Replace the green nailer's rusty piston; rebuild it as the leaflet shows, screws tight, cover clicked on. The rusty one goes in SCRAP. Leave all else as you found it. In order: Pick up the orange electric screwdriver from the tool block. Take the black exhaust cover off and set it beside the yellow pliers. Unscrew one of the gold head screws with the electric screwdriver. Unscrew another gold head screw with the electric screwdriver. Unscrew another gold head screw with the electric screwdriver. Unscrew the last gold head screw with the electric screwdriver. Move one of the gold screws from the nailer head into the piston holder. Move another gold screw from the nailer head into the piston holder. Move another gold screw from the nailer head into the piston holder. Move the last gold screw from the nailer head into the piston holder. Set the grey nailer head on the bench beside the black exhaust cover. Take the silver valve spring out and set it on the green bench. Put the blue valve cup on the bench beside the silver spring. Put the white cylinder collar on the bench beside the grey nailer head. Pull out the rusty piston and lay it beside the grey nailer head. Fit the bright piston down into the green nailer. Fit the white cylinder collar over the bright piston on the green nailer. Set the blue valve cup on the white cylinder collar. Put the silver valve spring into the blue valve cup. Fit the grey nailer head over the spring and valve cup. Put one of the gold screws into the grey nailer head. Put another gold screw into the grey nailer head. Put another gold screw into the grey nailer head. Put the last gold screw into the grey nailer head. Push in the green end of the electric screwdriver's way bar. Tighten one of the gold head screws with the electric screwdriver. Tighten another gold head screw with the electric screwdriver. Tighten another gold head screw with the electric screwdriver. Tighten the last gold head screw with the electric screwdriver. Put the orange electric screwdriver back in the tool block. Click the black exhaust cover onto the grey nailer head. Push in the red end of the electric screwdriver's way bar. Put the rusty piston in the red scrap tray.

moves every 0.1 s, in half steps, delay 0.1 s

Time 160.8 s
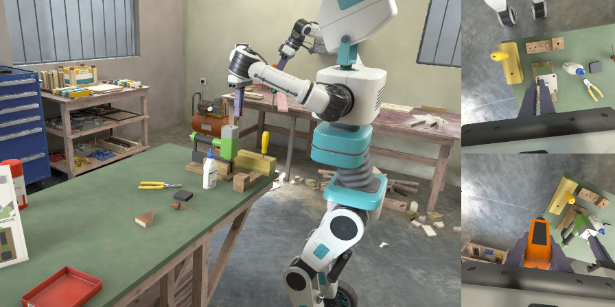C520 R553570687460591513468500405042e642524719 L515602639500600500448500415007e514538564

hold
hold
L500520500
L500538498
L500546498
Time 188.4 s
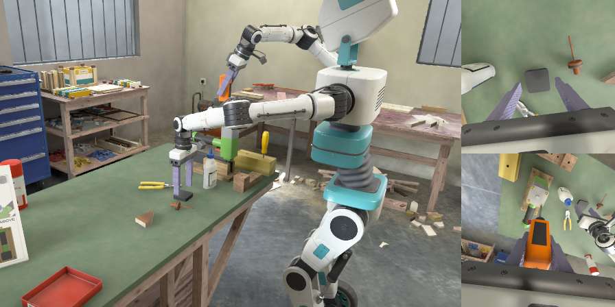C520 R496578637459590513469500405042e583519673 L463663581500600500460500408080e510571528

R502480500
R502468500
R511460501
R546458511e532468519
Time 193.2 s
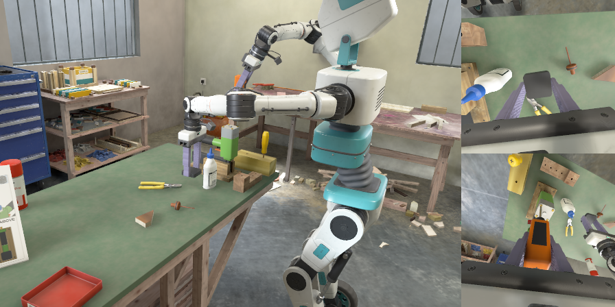C520 R511578640460591513469500405042e593513683 L472643583499600500456500410058e512562520

L543410506500504498500
L543412506500506498500
L543412508500506498500
L543412506500504498500
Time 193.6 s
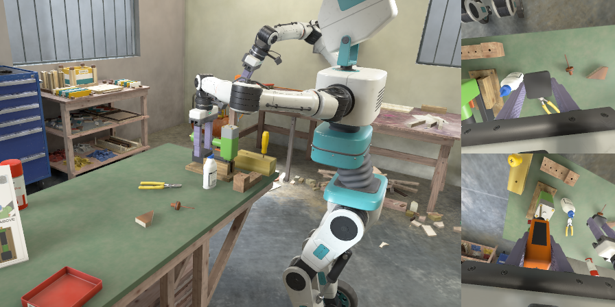C520 R511578640459590513469500405042e593513683 L482623584499600500453500412058e515555515

L540418504500504498500
L530436505500504498500
L519456503
L509480502
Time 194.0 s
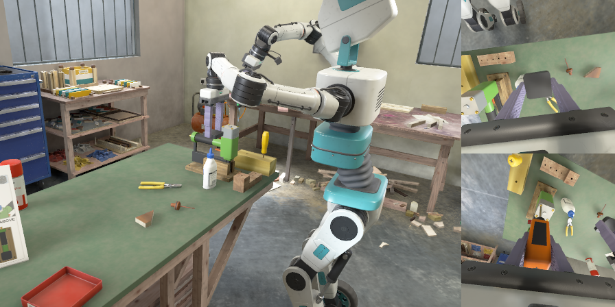C520 R511578640459590513469500405042e593513683 L491605584499600500450500413058e516549514

L502496501e502490500
hold
hold
hold
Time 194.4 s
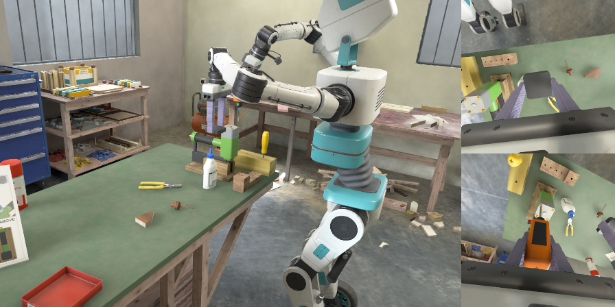C520 R511578640459590513469500405042e593513683 L493602585500600500450500414058e517547514

R499512502
R500494502
R502476500
R502460500
R505446505500504500500
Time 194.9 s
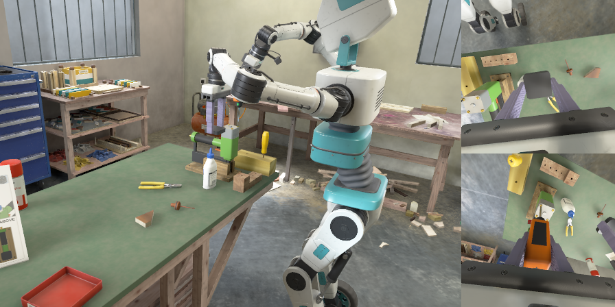C520 R511578640460591513469500405042e593513683 L492603585500600500450500414058e517547514

R519442526500506500500e524478506
R531478550500508498500e536486528
R536492575500512500500e545494546
R544500584500512500500e549500556
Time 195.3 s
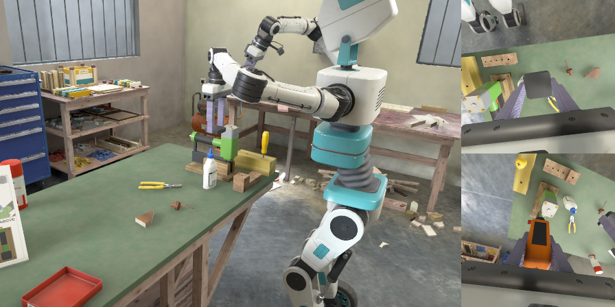C520 R514569646460591514465499406042e598510686 L492602585500600500450500414058e517547514

R546514583500512498500e549504556
R543530578501514498500 L500500502
R529556559502512500500 L504502517
R520578536500510500500 L512500538500502500500
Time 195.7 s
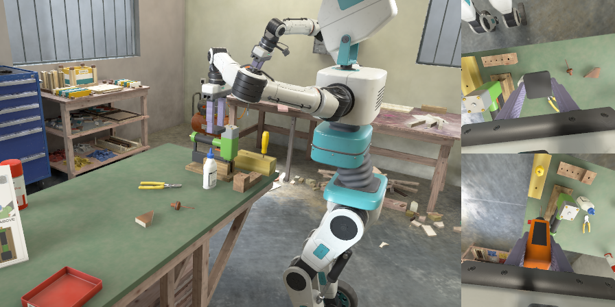C520 R524572665462591518456500410042e609511698 L492602585500600500450500414058e517547515

R511590518500508498500 L518500563
R503592505500506498500e479520505 L523502581
R502588500500506500500e475518498 L525504589
R501582498e475522500 L526502593
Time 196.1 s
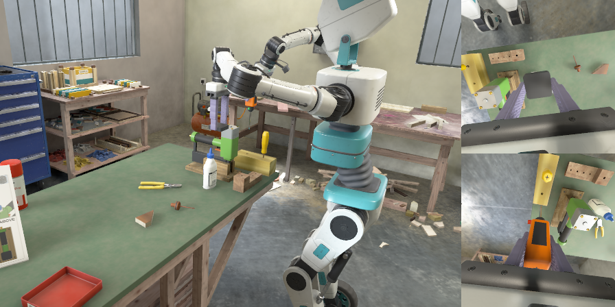C520 R526592670464591521450500413042e608516703 L496603598500600500449500414058e513545525

R501572498500502500500e475522500 L528500592
R502564500e478520502 L528502592
R502554500e482520501 L528502592
R502544500e484518500 L525502591502502500500
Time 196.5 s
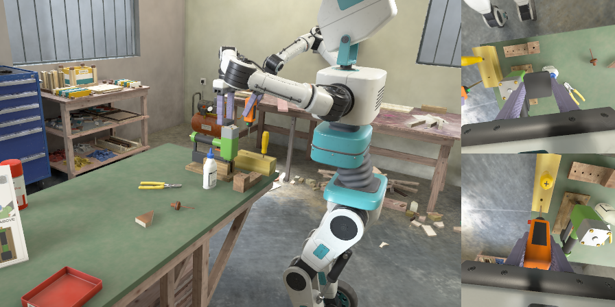C520 R526609670464591522448500415042e602521703 L502603618500600500449500414058e511543544

R502524500e490510501 L522506579
Re498502500 L518512562
L511524534500500502500
L503530512
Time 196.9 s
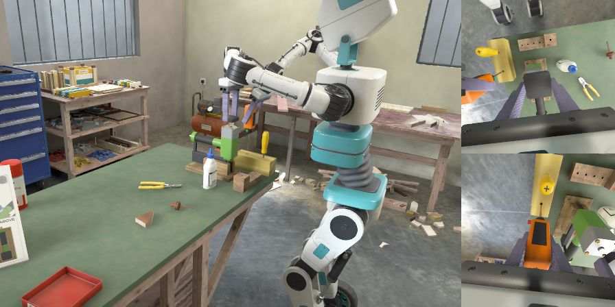C520 R526615670464591522448500414042e600524703 L506605636500600500448500414058e512543561

L500520500
L500506498
R500498500
hold
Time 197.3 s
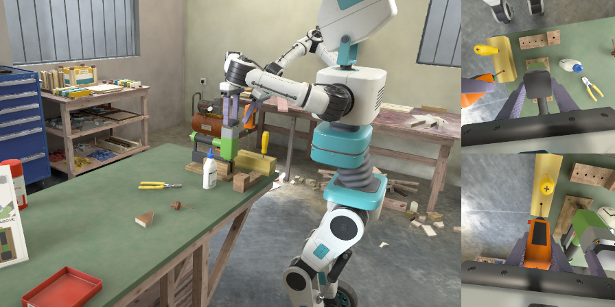C520 R526615670464591522448500414042e600524703 L507609637500600500448500414058e512545563

hold
hold
hold
R500496498 L501498498
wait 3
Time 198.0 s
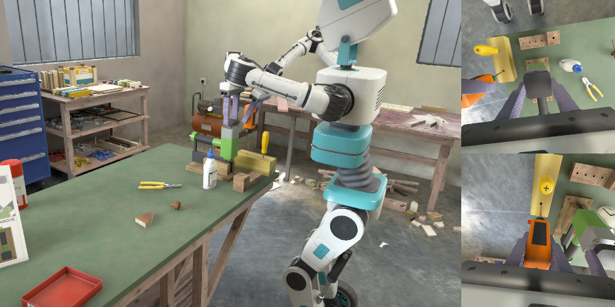C520 R526615669464591522448500414042e600524703 L507609637500600500448500414058e512545562

R500518502 L500506500
R500540502 L500512500
R500554500 L500516500
R500554498e478522495 L500514500
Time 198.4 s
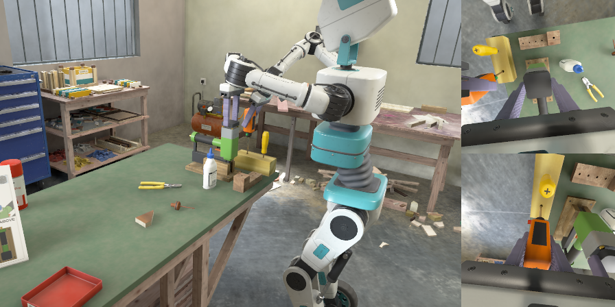C520 R526621670464591522448500415042e598526703 L507611637500600500448500414058e512545562

R502562500e476526496
R502584501e473540499 L499506502
R493504504500500498500 L493506504500500498500
hold
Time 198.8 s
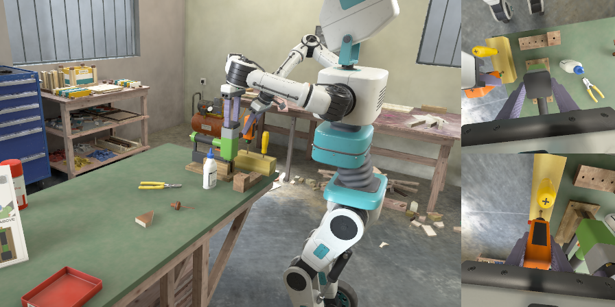C520 R526630669464591523448501414042e594529702 L507611637499600500448500414058e512546562

hold
hold
hold
R497498503
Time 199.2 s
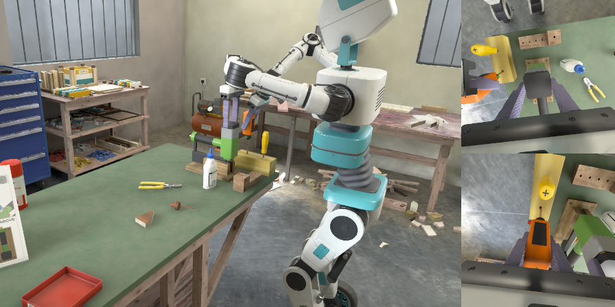C520 R525623669466591522449502414042e596528702 L507612637500600500448500415058e512546562

R499504504500502506500
R500512506498502509500
R497522505500502506500
R495530503
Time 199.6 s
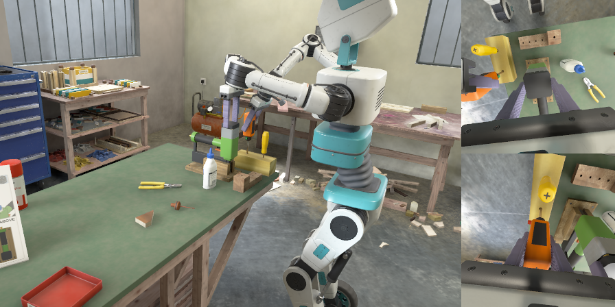C520 R526625670464591521448499415042e596528703 L507612637500600501448500414058e511546562

R494534501e485512498
R494534501e484512496
R494526501e486512495 L498500500
R494518501
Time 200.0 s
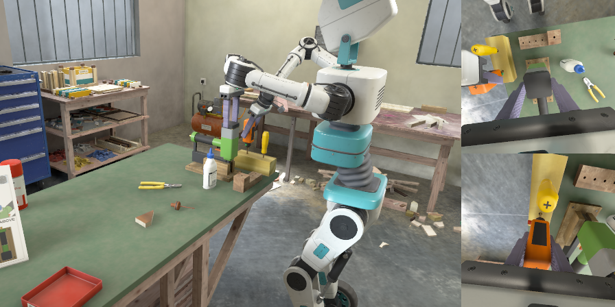C520 R526634670464591522448500415042e593533703 L507612637500600501448500414058e511546562

R495508503
hold
hold
R494500501501500504533 L498500500500500502512
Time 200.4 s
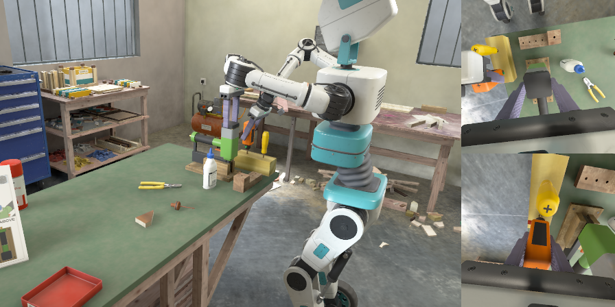C520 R526635670464591521448500415042e592533703 L507612637500600500448500414058e511546562

hold
hold
hold
hold
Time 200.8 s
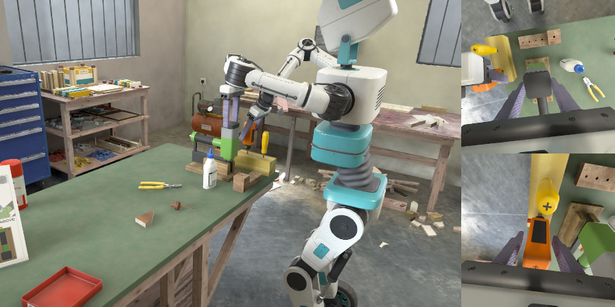C520 R525635670463590522448499415075e592534703 L507612637499600501448500414070e511546562

hold
L502496500
L500480500
L500466500
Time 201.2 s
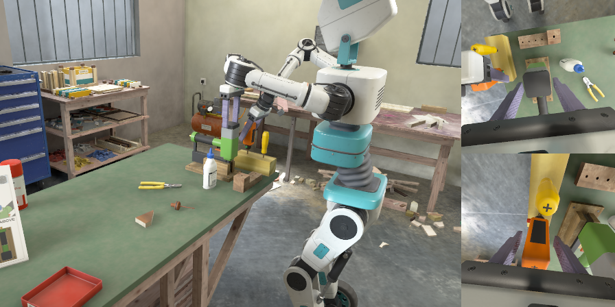C520 R525635670463590522448499415075e592534703 L507611637499600501448500414070e511545562

L502474501
hold
hold
L498500499500500500460
hold
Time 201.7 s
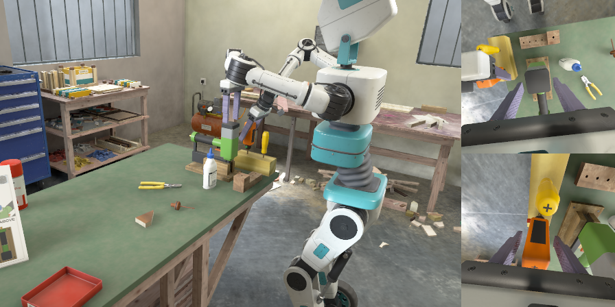C520 R525635670463590522448499415075e592534703 L507606638499600501448500414070e512543562

L500500500
hold
hold
hold
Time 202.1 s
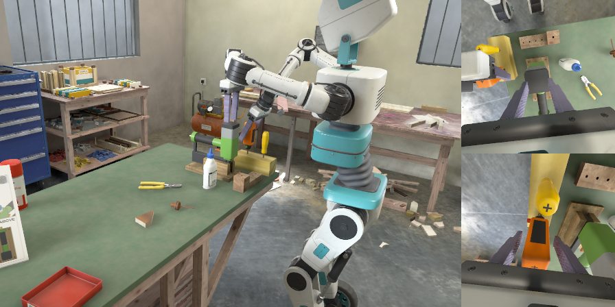C520 R525635670463590522448499415075e592534703 L507606637499600501448500414036e512543562

L500502500
L500516500
L500532500
L500538500
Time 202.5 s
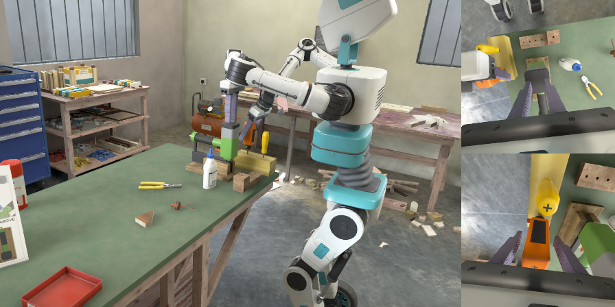C520 R525635670463590522448499415075e592534703 L507608638499600501448500415030e512544562

L500542500
L500544500
L502544500497500497500
hold
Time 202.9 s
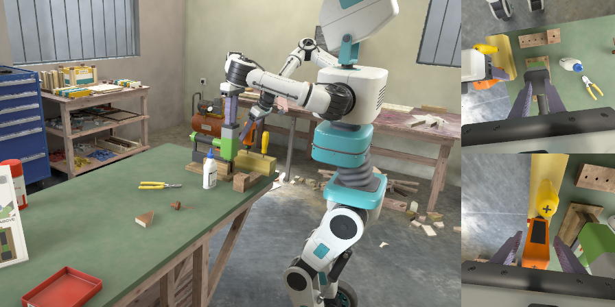C520 R526635670462590522448499415075e592534703 L507609637498600501448500414030e512545562

hold
hold
hold
R497502503
R493502506
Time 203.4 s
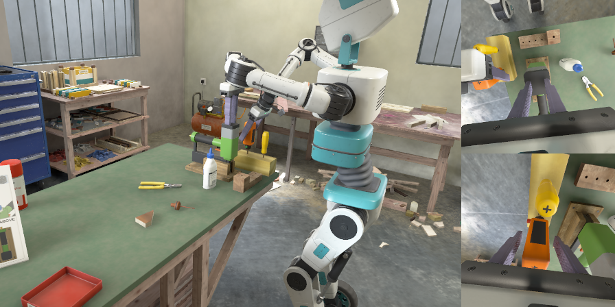C520 R526635670463590522448499415075e592534703 L507609637499600501448500414030e512545562

hold
hold
hold
L502512500
R498504500 L499482496500500500519
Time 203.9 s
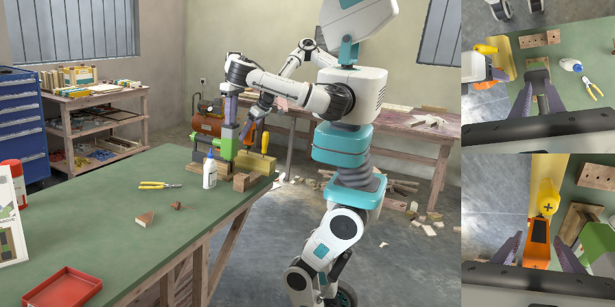C520 R525635670463590522448499415075e592534703 L507609637499600501448500414030e512545562

R508512498 L488460476501498504500
R517520494502500501500 L473452451504496507500
R517530494 L459472430504494507500
R513536493e489528505 L450498418504492509500e496496410
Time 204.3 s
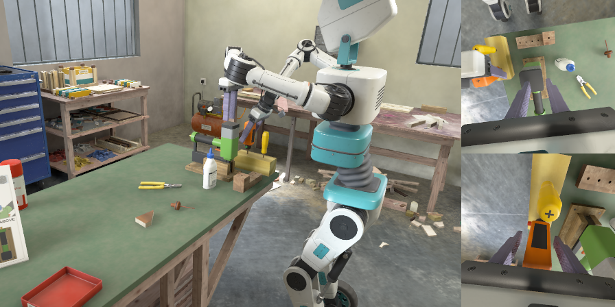C520 R527639670462590523448499415075e591536703 L503602630496600502450499413049e511542552

R507534496500502500500e492536510 L450520416505492511500
R504526499e494532508 L454534419505492511500
R500516498 L456550425503492512500
R497506497 L457560428503492512500
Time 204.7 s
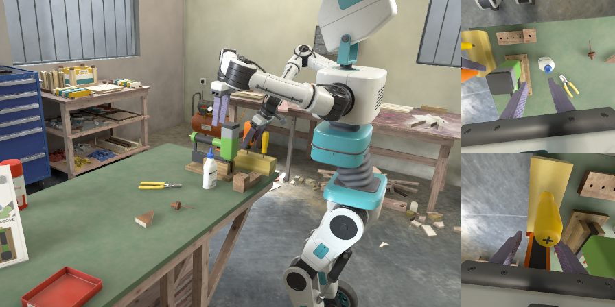C520 R529645669462590523447500415075e590542704 L493606614488599505455499411049e511544536

R493500489 L459564430505492511500
R490500484 L460564432505492511500
R489502482 L460562432503492512500
R489502482 L460564432503492514500
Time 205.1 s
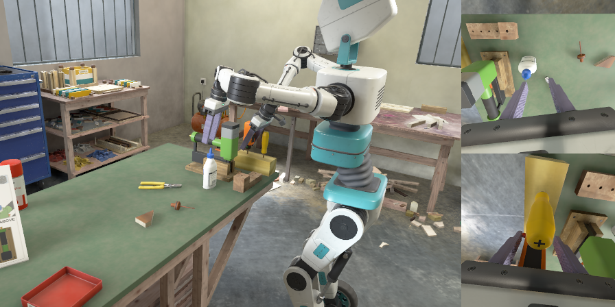C520 R527645667462590523447500415075e588542703 L484619598479598507460499408049e513552520

R492500485 L460564432505492513500
R498500499 L459562430505492511500
R508500515 L460562432505492511500
R517500527 L460562432505490513500e530516455
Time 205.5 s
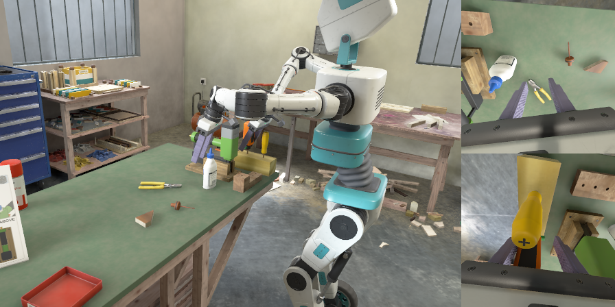C520 R526645665463590523447500415075e586543701 L475633583470595509466498406049e519559506

R514500521 L460562432503490514500e526518458
L460560432503492514500e528522464
L459564430505492511500e528518466
L463560435505492511500
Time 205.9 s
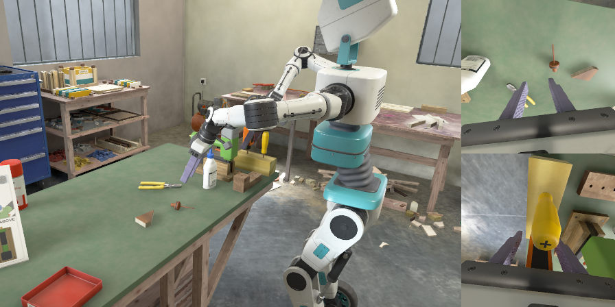C520 R528645668462590523447499415075e589543704 L466647567460591510473499404049e526563497

L474550455502494510500
L485540475
L493522489
hold
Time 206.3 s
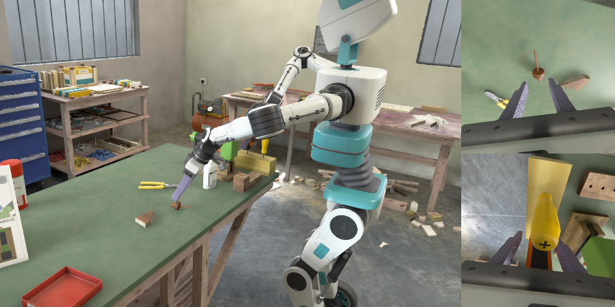C520 R528645668462590523447500415075e589543704 L460659557454588510477499403049e528567493

hold
hold
L500500500
hold
R502498500 L498500500
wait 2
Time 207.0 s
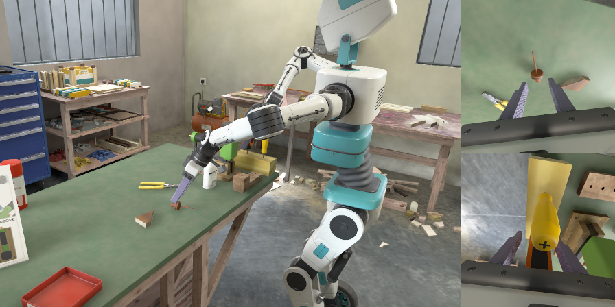C520 R529645668462590523447500415075e589543704 L460660557454588510477499403049e528567494

hold
R500484500 L500518502502500501500
R500462500 L500536502
R500444500e519462501 L500544500
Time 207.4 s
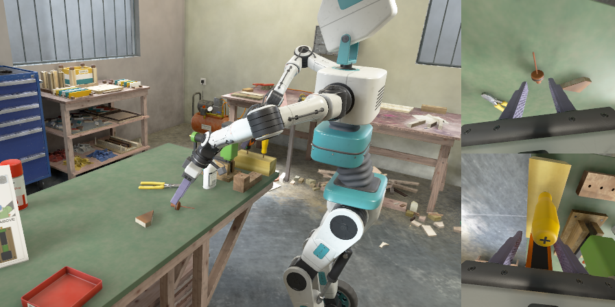C520 R529643668462590523447500415075e590542704 L460662557454588511477500403049e528567494

R500432500e523454500 L500540500500500500460
R500416500e532450504 L500524498500500500460
R500402500e538448503 L500506500500500500460
R506394509e547450507 L500500500500500500463
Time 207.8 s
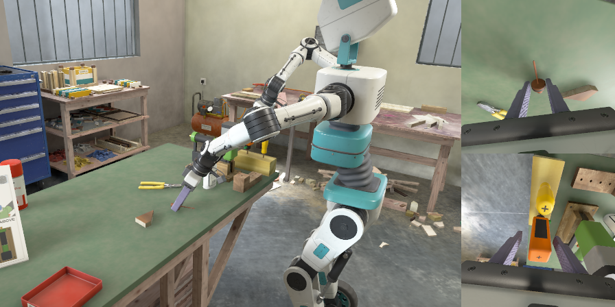C520 R529626668462590523447499415075e595532705 L460669557454588511477500403031e526570496

R511394518500498500500e555456513
R519400532500496500500e568464522
R525406543500496500500e575474526
R531410550500496500500e579484527
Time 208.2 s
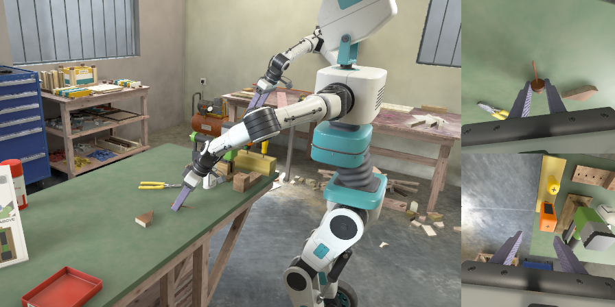C520 R532603674461590522449499414075e608522708 L460669557454588511477500403031e526570496

R532416554500496498500e575490526
R528432544501496498500
R519452532502496500500
R508476516
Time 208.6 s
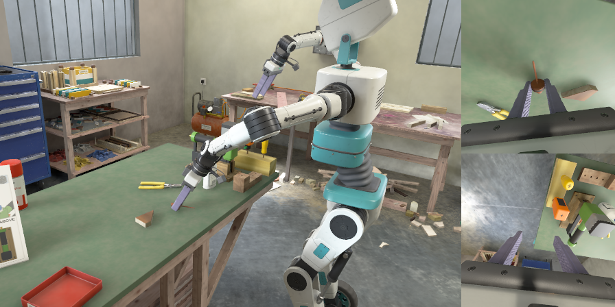C520 R538586684461590520452499412075e624520714 L460669557454588511477500403031e526569496

hold
hold
hold
hold
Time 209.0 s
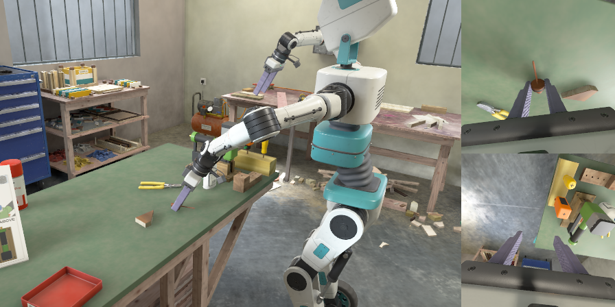C520 R539584685461590521452500412075e626520715 L460669557454588511477500403031e526569497

L500486500
R500500500 L500470500
L500456500
L500444500
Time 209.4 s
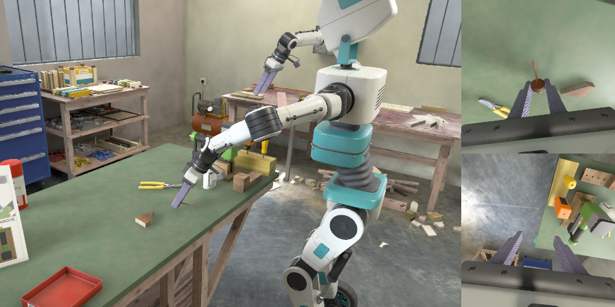C520 R539584685461590521452500412075e626520715 L460665557454588511477500403031e527569495

L500424500500502498500
L500406502500506500500
L500398502500508500500
L500396500500508500500
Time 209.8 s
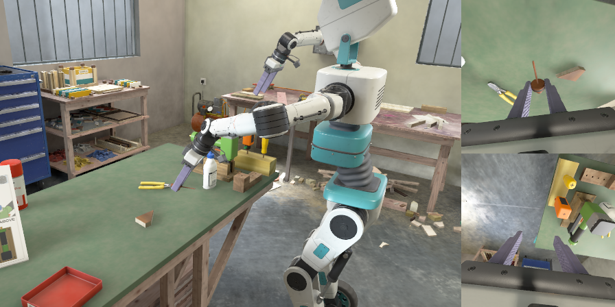C520 R539584685461590521452500412075e626520715 L460647557454588512474500403031e531565491

L500396500500506500500
L500396500500506500500
L500396502500508498500
L499396502500508500500
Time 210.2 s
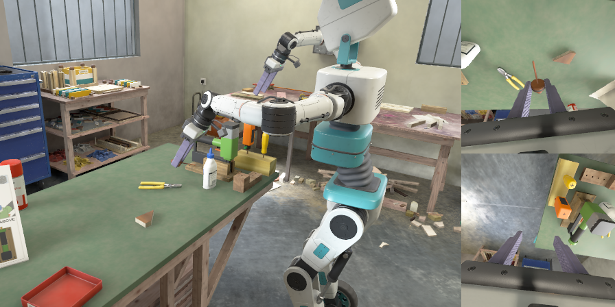C520 R539584685461590521452500412075e626520715 L460623557455588515469500405031e535562487

L499394502500506500500
L500394500498506500500e494474510
L500396500498506500500
L499400502500506500500
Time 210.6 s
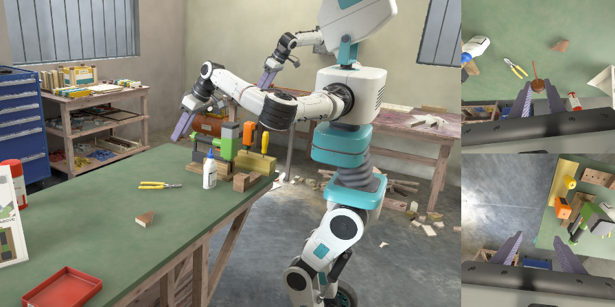C520 R539584685461590521452500412075e626520715 L460596557456588517463500407031e534556488

L500422502500506500500
L500446500500504500500
L498472500
hold
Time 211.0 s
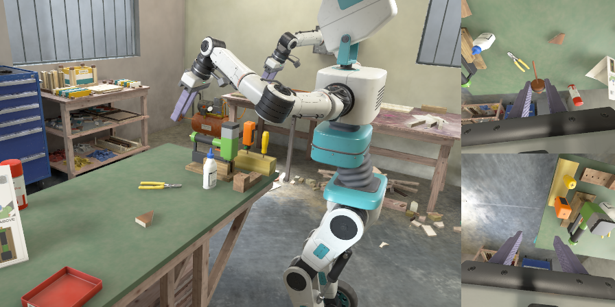C520 R539584685461590521452500412075e626520715 L460584557457588519460500408031e533553490

hold
hold
hold
B499500504
B498500512
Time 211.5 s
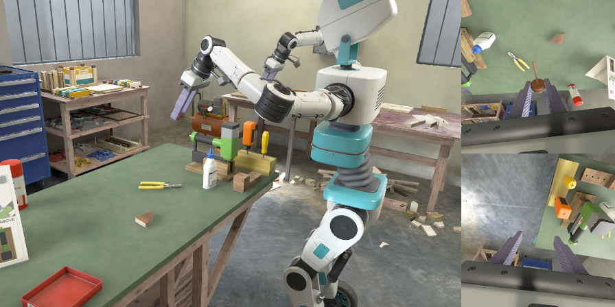C520 R539584685461590521453500412075e626520715 L460584557457588519461500408031e533553490

B496500522
L501500496 B494500530
B493500538
R500500498 B492499546
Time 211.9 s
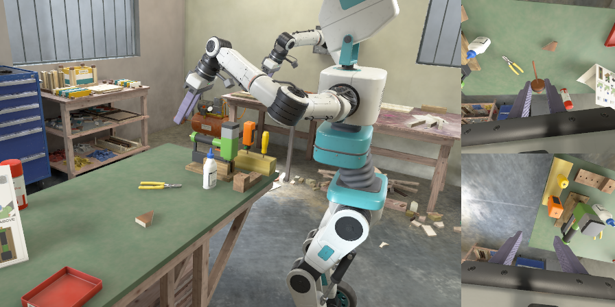C520 R534584677460590518459500409075e620520714 L465584544456588515467500405031e540553484

B490499553
B489499559
L501500498 B488500564
R500498498 B487500570
